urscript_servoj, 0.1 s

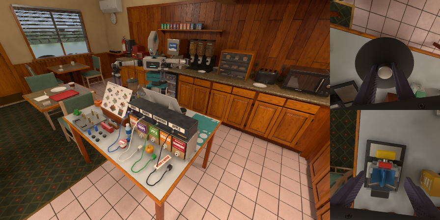R joints 92 60 -83 84 -90 98 -131, 501 -400 207, 0 0 -100, 44 90 0, 88. L joints 116 55 -93 130 -79 91 -105, 372 198 278, 21 0 -98, 0 100 0, 31. Torso joints 393. Base. Camera 2114 616 900, -84 -18 -52, -22 98 1
servoj([1.5979, 1.0515, -1.4552, 1.4598, -1.5684, 1.7130, -2.2784]) # right
rq_move(80) # right
servoj([2.0175, 0.9545, -1.6229, 2.2662, -1.3736, 1.5924, -1.8364]) # left
rq_move(194) # left
set_torso([0.393])
set_base([0.000, 0.000, 0.0000])

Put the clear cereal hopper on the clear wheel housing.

servoj([1.6294, 1.0650, -1.4291, 1.5807, -1.5352, 1.7653, -2.1750]) # right
rq_move(95) # right
servoj([2.0182, 0.9542, -1.6221, 2.2663, -1.3727, 1.5928, -1.8361]) # left
rq_move(214) # left
set_base([0.000, 0.000, 0.0004])
